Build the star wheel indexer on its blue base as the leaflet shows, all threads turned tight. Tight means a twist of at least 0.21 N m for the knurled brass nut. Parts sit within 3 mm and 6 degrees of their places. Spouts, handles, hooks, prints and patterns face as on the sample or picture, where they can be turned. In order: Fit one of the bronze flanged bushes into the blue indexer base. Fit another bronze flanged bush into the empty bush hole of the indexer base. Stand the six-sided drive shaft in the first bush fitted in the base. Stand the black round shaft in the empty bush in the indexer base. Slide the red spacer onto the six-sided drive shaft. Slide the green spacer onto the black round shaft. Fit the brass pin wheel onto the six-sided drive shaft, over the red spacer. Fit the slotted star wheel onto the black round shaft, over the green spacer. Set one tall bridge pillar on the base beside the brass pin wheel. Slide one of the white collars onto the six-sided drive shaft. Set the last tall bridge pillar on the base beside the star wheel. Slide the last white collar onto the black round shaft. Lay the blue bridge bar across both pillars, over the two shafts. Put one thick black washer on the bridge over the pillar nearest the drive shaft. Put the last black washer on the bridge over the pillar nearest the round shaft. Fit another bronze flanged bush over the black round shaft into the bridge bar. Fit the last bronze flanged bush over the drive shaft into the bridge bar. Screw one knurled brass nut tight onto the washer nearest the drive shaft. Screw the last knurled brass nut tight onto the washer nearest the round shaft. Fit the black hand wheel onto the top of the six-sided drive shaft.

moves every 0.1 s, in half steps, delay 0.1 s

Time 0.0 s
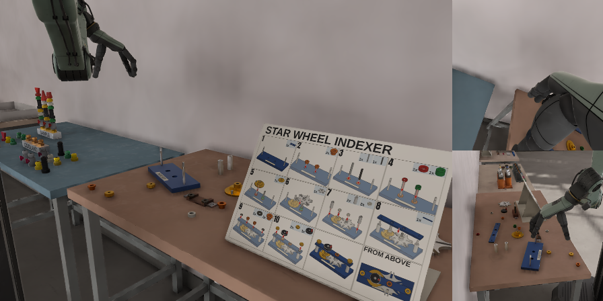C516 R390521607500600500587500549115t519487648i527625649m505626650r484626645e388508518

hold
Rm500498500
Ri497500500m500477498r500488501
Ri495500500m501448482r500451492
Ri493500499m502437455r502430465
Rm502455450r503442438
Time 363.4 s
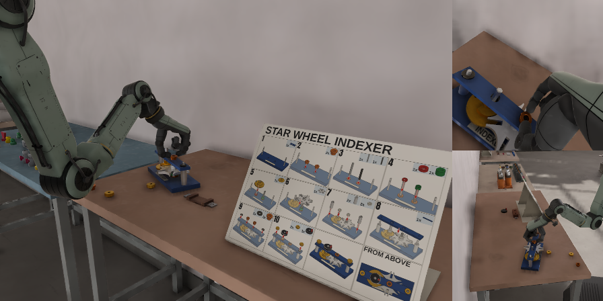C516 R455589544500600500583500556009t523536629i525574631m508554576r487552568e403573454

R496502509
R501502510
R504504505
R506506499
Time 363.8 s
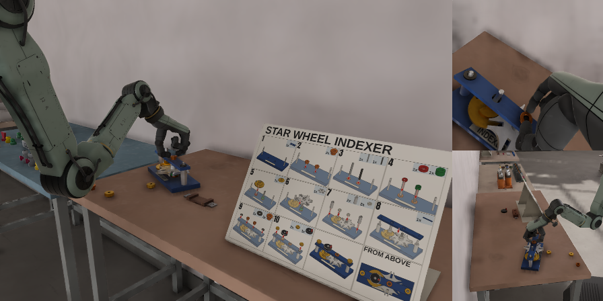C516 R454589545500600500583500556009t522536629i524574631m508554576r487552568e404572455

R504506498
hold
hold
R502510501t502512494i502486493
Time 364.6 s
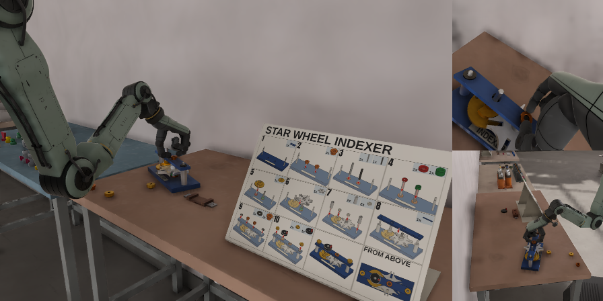C516 R455589545500600501583499556009t523536628i524574631m508554576r487552568e404573454

R500528500
R500526500
R499526502
hold
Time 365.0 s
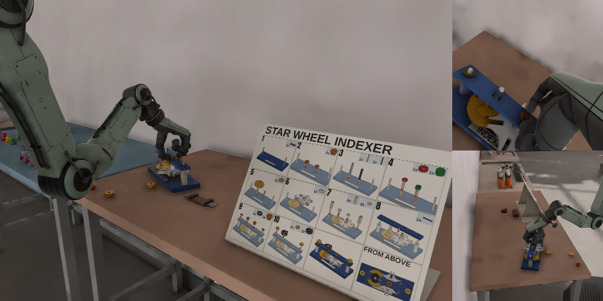C516 R455591545500600501583499556009t523535629i524574630m508554576r487552568e403573453

hold
R499528502
R499532502
hold
R499534502
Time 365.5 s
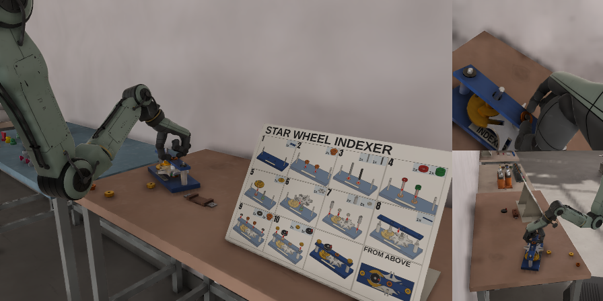C516 R455591545501600502583498556009t523535628i524574630m508554576r487552568e403573453

hold
hold
hold
R501520503
R499510502
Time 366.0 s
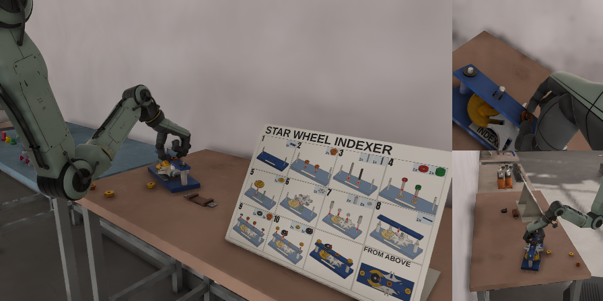C516 R455591545501600502583498556009t523535628i524574630m508554576r487552568e403573453

R499504502
R500498500
Rt501514493i503485492
hold
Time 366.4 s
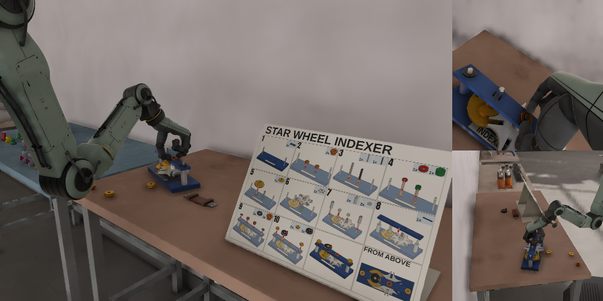C516 R455591545500600500583500556009t523535629i524573631m508554576r487552568e403573453

R499500502
hold
Rt500511495i500488494
Rt500504498i499496498
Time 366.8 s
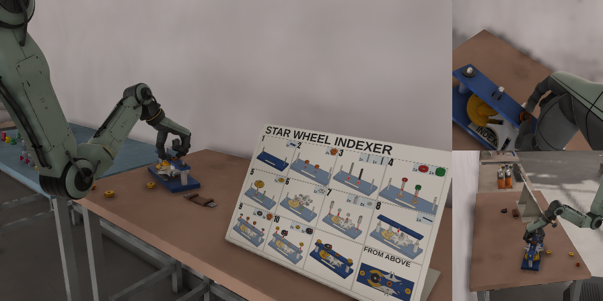C516 R455591545500600500583500556009t523535629i527573631m508554576r487552568e403573453

Rt501500500i501500500
Rt501499500i501501500
Rt501498500i501501500
Rt500498500i500502500
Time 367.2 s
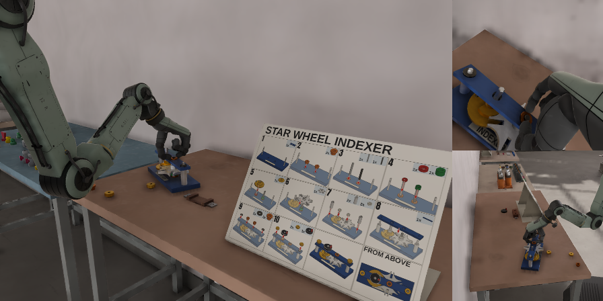C516 R455591545500600500583500556009t523535629i526574631m508554576r487552568e403573453

Rt500496500i500504500
Rt500494500i499508500m500499504r500499503
Rt499496500i497507500m500500507r500499506
Rt499499499i497504499m500500507r500499506
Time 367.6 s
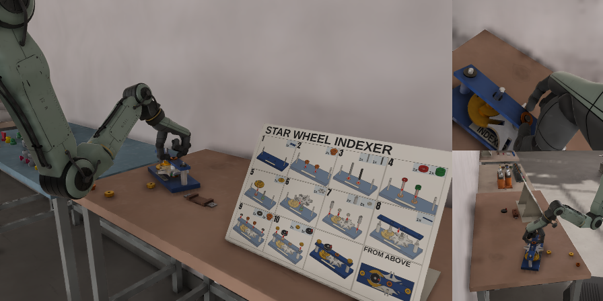C516 R455591545500600500583500556016t523530629i526578631m508554577r487551568e403573453

Rt499501499m500500507r500499506
Rm500499506r500499505
Rt500501500m500499505r500498505
hold
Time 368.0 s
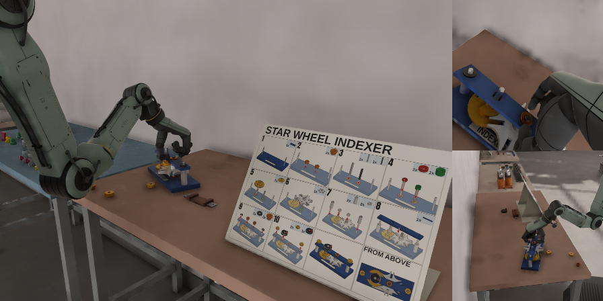C516 R455591545500600500583500556019t522529628i523582630m508553588r487549577e403573453

hold
R500490500t500498500i499502500
R498478499
R489468498t500499500
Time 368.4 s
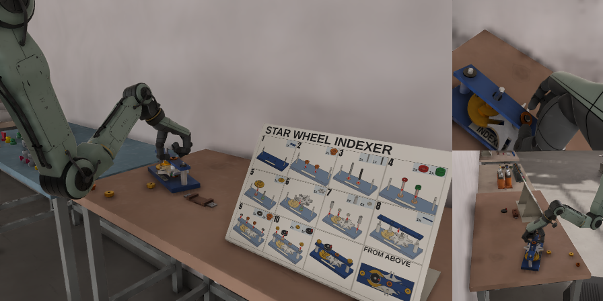C516 R455590545500600500583500556019t522529629i523583630m508552589r487548579e404573454

R476466493
R452474485
R431488478
R417502474
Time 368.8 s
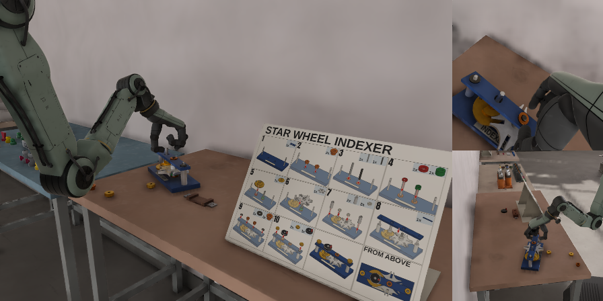C516 R447583543500600500583500556021t522528629i522584630m508552589r487548579e401573453

R408512473
R405520473
R406524472
R408528473
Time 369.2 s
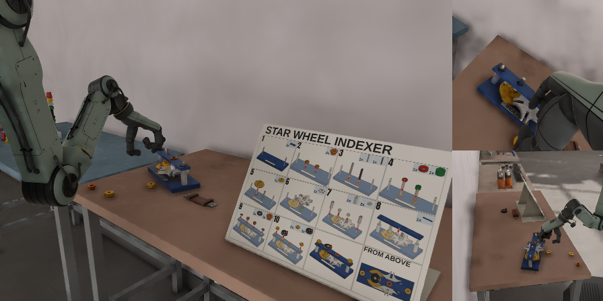C516 R430585538501600501583499556021t522528629i522584630m508552589r487548579e395575446

R408530473
R408534473
R409536474
R417538477
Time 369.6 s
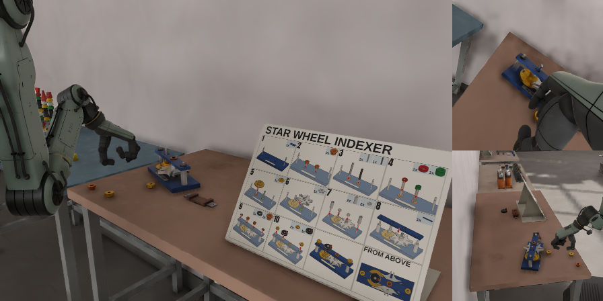C516 R409591532501600501583499556021t522528629i522584630m508552589r487548579e391577436

R428538479
R442534483
R457530489
R476524493
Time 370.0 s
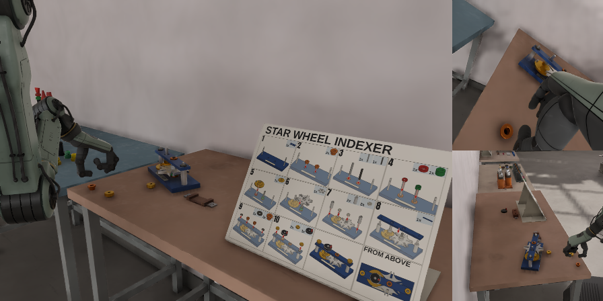C516 R392600527501600500583499556021t522528629i522584630m508552589r487548579e391577430

R488516497
R497508498
hold
hold
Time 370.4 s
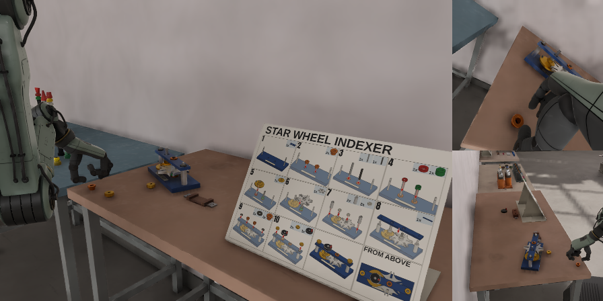C516 R389603526500600500583500556021t522528629i522584630m508552589r487548579e391577429

hold
R495506504
R493512507
R493518507
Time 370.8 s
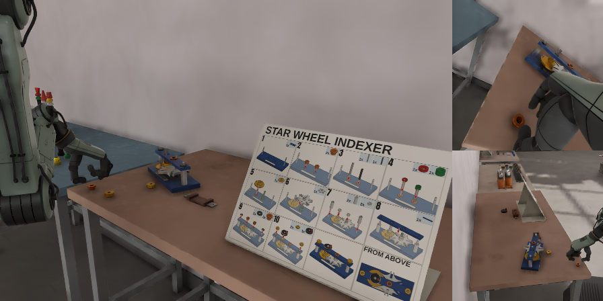C516 R389604526500600500583500556021t522528629i522584630m508552589r487548579e391577429

R494522506
R496520502
R500512500
R500506500
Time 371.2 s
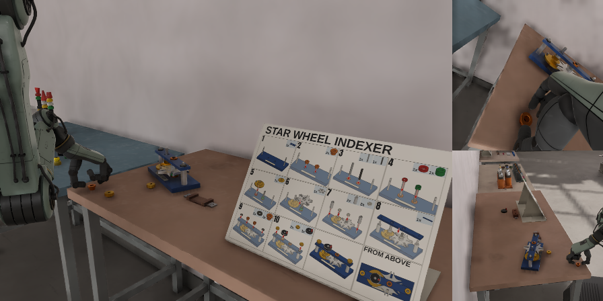C516 R388608527500600500583500556021t522528629i522584630m508552589r487548579e391577429

hold
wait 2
Rt500503500i500497500
Rt500505500i501495500
hold
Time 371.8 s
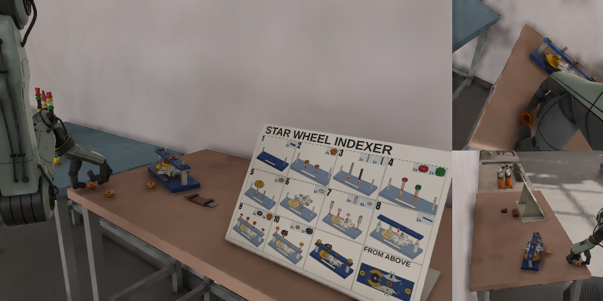C516 R388609527500600500583500556019t522530629i523583630m508552589r487548579e391577429

Rt500503500i501495500
Ri500495500
Rt500501500i500495500
Rt500502500i500495500
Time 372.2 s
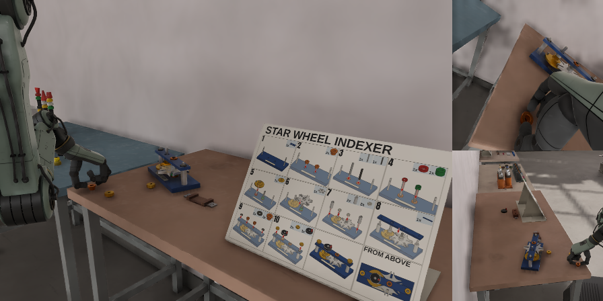C516 R388609527500600500583500556012t522534629i524577630m508552589r487548579e391577429

Rt500503500i501495500
Rt500501500i500499500
Rt500503498i500497498m500500499r500500499
Rm500500497r500501497
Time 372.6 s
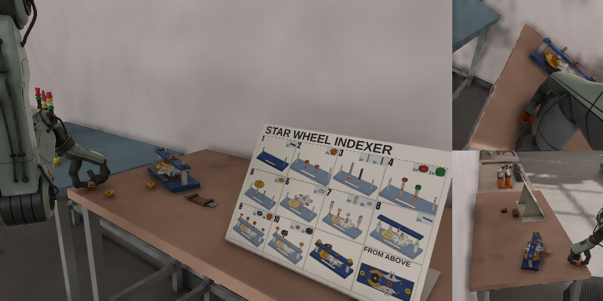C516 R388608527500600500583500556009t522535629i524574631m508552589r487548579e391577429

Rt500504499i501495498m500500496r500500497
Rt500504499i501494498m500500496r500500497
Ri501493497m500500496r500500497
Rt500505498m500500497r500501497
